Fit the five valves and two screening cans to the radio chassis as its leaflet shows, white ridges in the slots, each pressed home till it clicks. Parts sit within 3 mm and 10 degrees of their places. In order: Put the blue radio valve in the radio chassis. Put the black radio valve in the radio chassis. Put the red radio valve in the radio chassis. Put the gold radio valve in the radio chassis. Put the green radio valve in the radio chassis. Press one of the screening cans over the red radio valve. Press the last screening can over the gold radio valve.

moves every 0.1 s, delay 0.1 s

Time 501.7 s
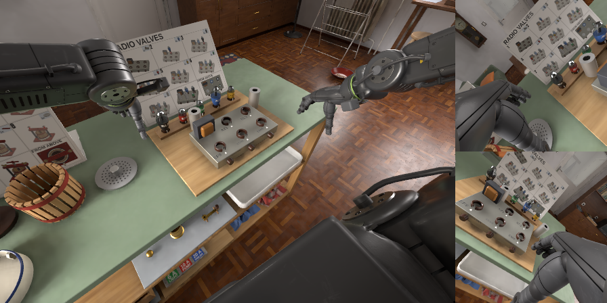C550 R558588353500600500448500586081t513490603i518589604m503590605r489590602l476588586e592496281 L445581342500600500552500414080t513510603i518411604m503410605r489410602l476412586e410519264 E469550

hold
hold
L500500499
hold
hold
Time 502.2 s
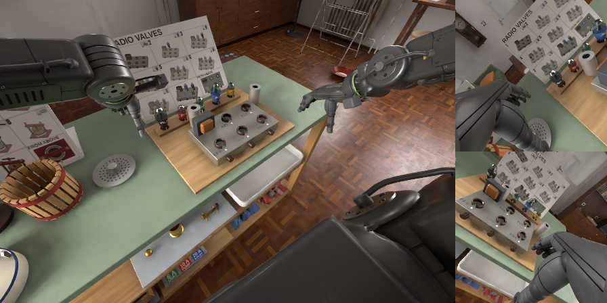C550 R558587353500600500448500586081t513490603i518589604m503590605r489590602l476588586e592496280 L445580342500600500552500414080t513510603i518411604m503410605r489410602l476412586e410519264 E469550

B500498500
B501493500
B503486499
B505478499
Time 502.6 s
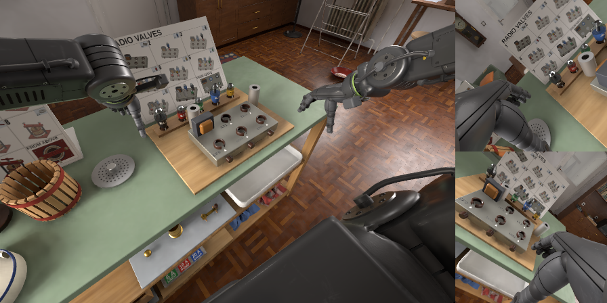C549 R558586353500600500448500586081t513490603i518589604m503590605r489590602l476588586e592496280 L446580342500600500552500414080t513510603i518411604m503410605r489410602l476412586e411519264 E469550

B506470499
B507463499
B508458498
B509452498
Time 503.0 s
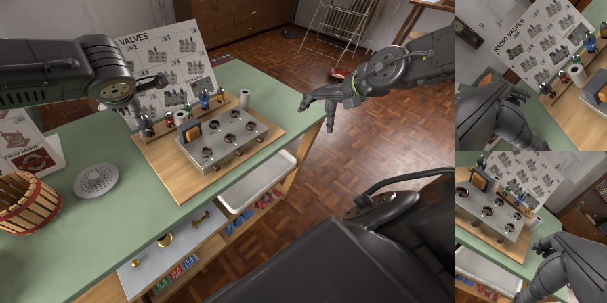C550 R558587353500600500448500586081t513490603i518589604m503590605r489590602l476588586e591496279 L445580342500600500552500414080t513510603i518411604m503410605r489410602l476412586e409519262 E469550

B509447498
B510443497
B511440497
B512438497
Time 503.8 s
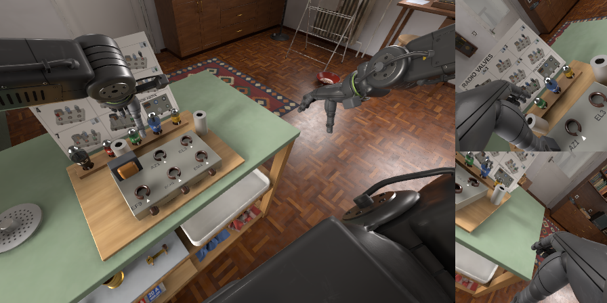C550 R558587353500600500448500586081t513490603i518589604m503590605r489590602l476588586e590496278 L445580342500600500552500414080t513510603i518411604m503410605r489410602l476412586e408519261 E469550

B511441497
B510445498
B510449498
B509454498
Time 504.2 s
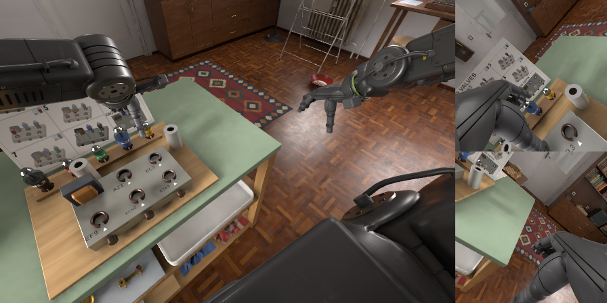C550 R558587352500600500448500586081t513490603i518589604m503590605r489590602l476588586e589496278 L445580342500600500552500414080t513510603i518411604m503410605r489410602l476412586e408519261 E469550

B508460498
B506467499
B505473499
B504481499
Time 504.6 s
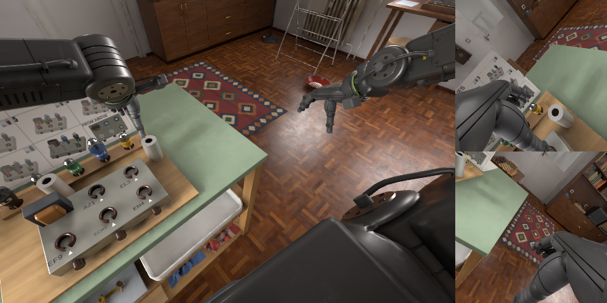C550 R557587352500600499448500586081t513490603i518589604m503590605r489590602l476588586e590495278 L445580342500600500552500414080t513510603i518411604m503410605r489410602l476412586e408519262 E469550

B502488499
hold
hold
hold
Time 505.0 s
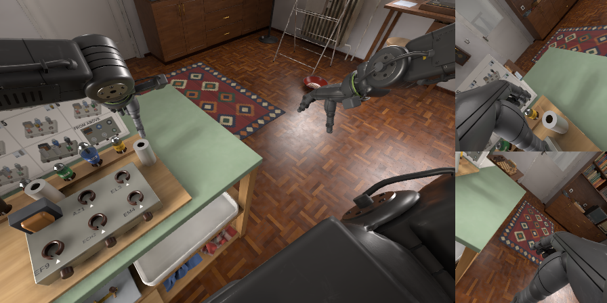C550 R557587352500600500448500586081t513490603i518589604m503590605r489590602l476588586e591495279 L445580342500600500552500414080t513510603i518411604m503410605r489410602l476412586e410519263 E469550

E510499
E534497
E567495
E599493
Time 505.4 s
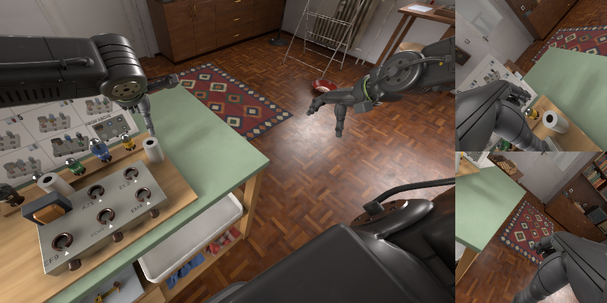C549 R567587348500600500455500589081t513490603i518589604m503590605r489590602l476588586e596496273 L454580346500600500545500411080t513510603i518411604m503410605r489410602l476412586e413519270 E473549

E622491
E630490
E622491
E598493
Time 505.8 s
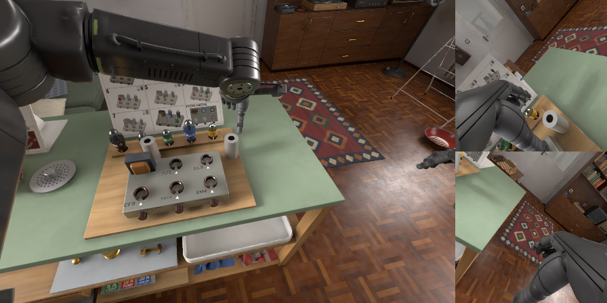C547 R615588300500600500504500600081t513490603i518589604m503590605r489590602l476588586e604497220 L515581354500600500496500400080t513510603i518411604m503410605r489410602l476412586e443519307 E503547

E563495
hold
hold
hold
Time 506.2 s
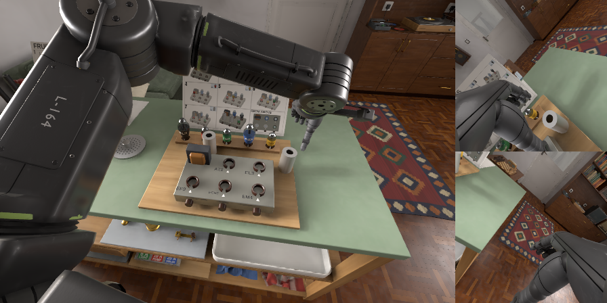C546 R629588265500600500532500595081t513490603i518589604m503590605r489590602l476588586e596497192 L548581344500600500468500405080t513510603i518411604m503410605r489410602l476412586e466520320 E519546

hold
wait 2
L494497505500502500500t500499500i500501500m500502500r500502500l500501501
L489497512500505500500t500493501i500507501m500507500r500507500l500505503
L482500523500511500500t500489501i500512501m500512500r500512500l500509504
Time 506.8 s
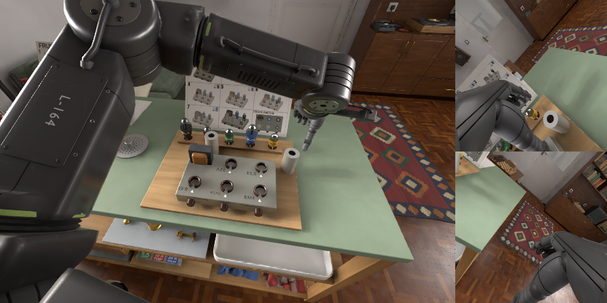C546 R630588264500600500532500595081t513490603i518589604m503590605r489590602l476588586e596497191 L548581345500600500466500406080t513510603i518412605m503411605r489411602l476413586e466520320 E519546

L477506530500516499500t500492501i500507501m500511500r500511500l501509504
L474510534500520499500t500494500i500505500m500505500r500505500l500502501
L474512533500522499500t500496500r500503500l500502501
L476513531501522500500t501480500i500510500m500504500e471520508
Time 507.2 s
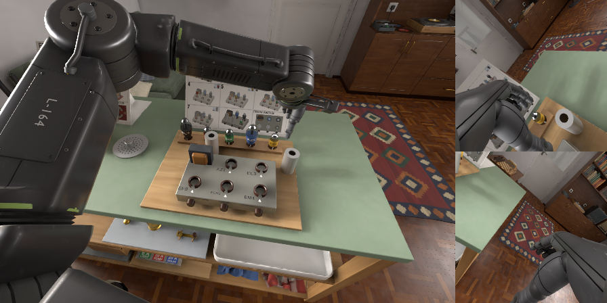C546 R630588264500600500532500595081t513490603i518589604m503590605r489590602l476588586e596497191 L541583355500600499449500414064t513499605i518422606m503423605r490422602l477420590e456524323 E519546

L477513530501522500500t500498500i500501500m500501500e475519506
L478513530501522500500m500501500e478520505
L477513530500523499500i500497500
L477514530500523499500
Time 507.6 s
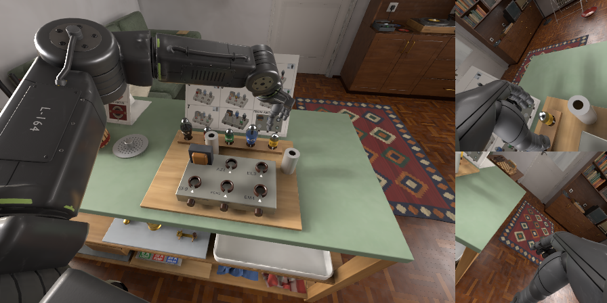C546 R630588264500600500532500595081t513490603i518589604m503590605r489590602l476588586e596497191 L534588366500600500427500431057t513494605i518425606m503424605r490424602l477422591e447531326 E519546

L476515531500522500500t500502500
L475518532501522500500
L475520532501520500500
L479520527501515499500
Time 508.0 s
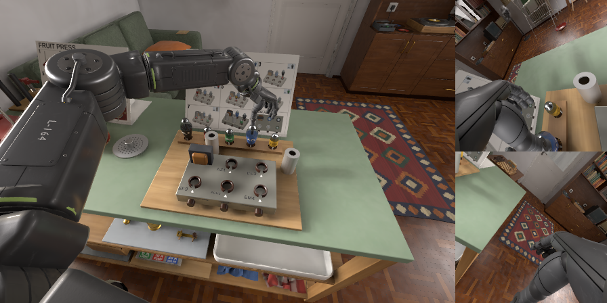C546 R630588264500600500532500595081t513490603i518589604m503590605r489590602l476588586e596497191 L526593377500600499412499453060t513497605i518424606m503424605r490424602l477422591e442541328 E519546

L484517520500510500500
L491511510
L496505504501502500500
hold
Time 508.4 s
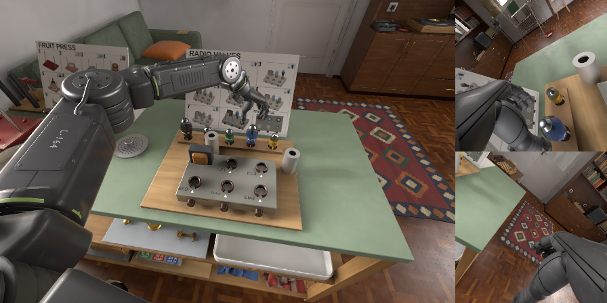C546 R630588264500600500532500595081t513490603i518589604m503590605r489590602l476588586e596497191 L521599383500600499407500464060t513497605i518424606m503424605r490424602l477422591e443549329 E519546

hold
L499499499500500500500
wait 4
L499499498
hold
hold
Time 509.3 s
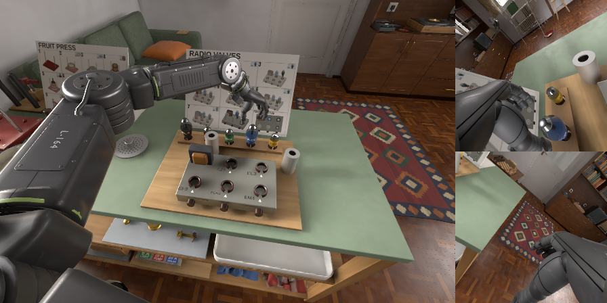C546 R630588264500600500532500595081t513490603i518589604m503590605r489590602l476588586e596497191 L521599384500600500407500464060t513497605i518424606m503424605r490424602l477422591e443549329 E519546

L499499499
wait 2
L499506499
L499513499
L499524500
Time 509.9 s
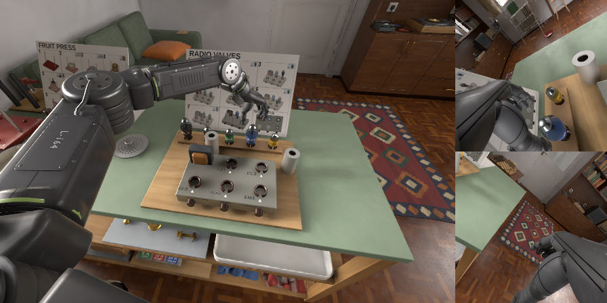C546 R630588264500600500532500595081t513490603i518589604m503590605r489590602l476588586e596497191 L521600384500600500407500464060t513497605i518424606m503424605r490424602l477422591e443550329 E519546

L499531500t500498500i500502500m500503500r500503500l500506501e503513500
L499531499t500495500i500504500m500505500r500505500l500508501
L499524499m500505500r500505500l500507501
L499514499t500496500i500504500m500505500r500505500l500505500
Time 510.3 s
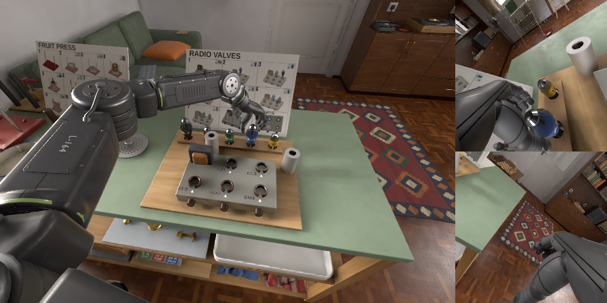C546 R630588264500600500532500595081t513490603i518589604m503590605r489590602l476588586e596497191 L521610384500600500407500464054t513494605i518427606m503428605r490427602l477429592e444554329 E519546

Lt500496500i500504500m500505500r500505500l500505500
Lt500496500i500504500m500505500r500505500
Lt500496500i500504500m500505500r500505500l500505500
Lt500496500i500505500m500505500r500505500l500505500
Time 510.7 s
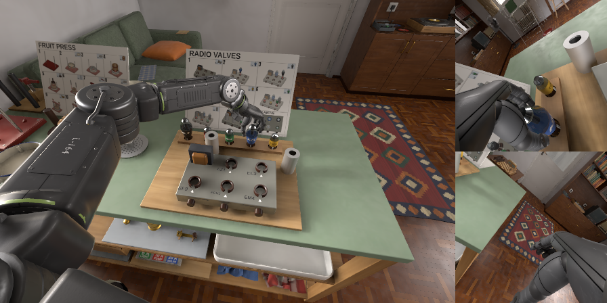C546 R630588264500600500532500595081t513490603i518589604m503590605r489590602l476588586e596497191 L521613384500600500407500464045t513490605i518432606m503433605r490433602l477434592e444556329 E519546

Lt500496500i500505500m500505500r500505500l500505500
Lt500496500i500505500m500505500r500505500l500505500
Lt500501500i500506500m500500499r500505500l500505500
Lt500491499i500504499m500502499l500501500
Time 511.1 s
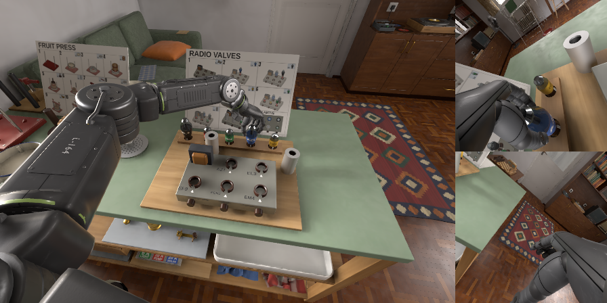C546 R630588264500600500532500595081t513490603i518589604m503590605r489590602l476588586e596497191 L521613384500600500407500464038t513488605i518436606m503437606r490439602l476441592e444556329 E519546

Lt501480496i500508498m500504499
Lt502475495i500509498m500506499
L499498499t501482496i499509498m500505499
L499492499t501483496i499512498m500508498r500502500l501501500
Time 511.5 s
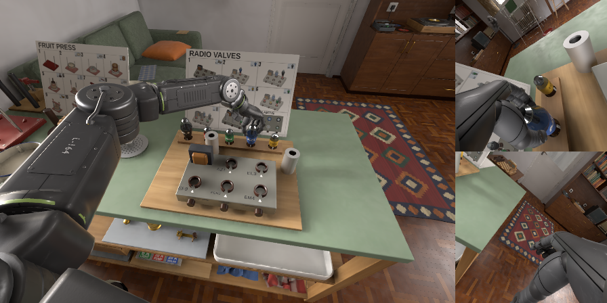C546 R630588264500600500532500595081t513490603i518589604m503590605r489590602l476588586e596497191 L521613384500600500407500464036t513485604i518436605m503437605r490442602l476441592e444556329 E519546

L498483498
L495472493
L491464484
L483464471t501481496m501508498e468476494
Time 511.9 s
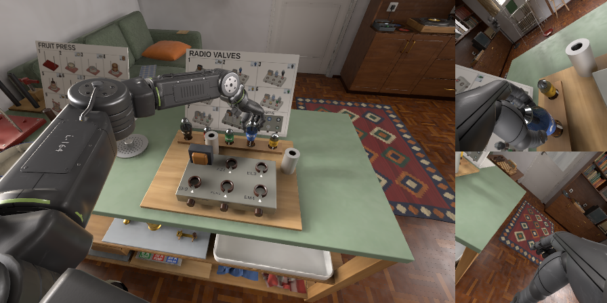C546 R630588264500600500532500595081t513490603i518589604m503590605r489590602l476588586e596497191 L520606382500600500407500464036t513485604i518437605m503437605r490444602l477442592e442553329 E519546

L476468459t502478495i500513497e457474489
L471474451t502476494i500515497m501509498e452478485
L469480448t502475493e452484482
L470485449e456490481
